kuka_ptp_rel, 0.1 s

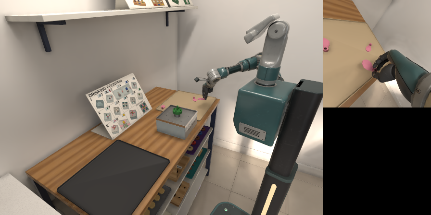R joints 110 68 -119 125 53 -87 107, 479 -302 977, 0 -1 -100, 69 -73 1, 9, tips 16 34 125, 23 59 125, 6 57 125, -10 41 61, -21 40 55. Torso joints 706. Base. Camera -127 785 1565, 61 -63 -48, -73 -68 -3

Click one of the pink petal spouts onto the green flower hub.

PTP_REL {A1 0.23, A2 -1.73, A3 1.36, A4 1.11, A5 0.92, A6 0.05, A7 -1.40}
GRIP(0.0)
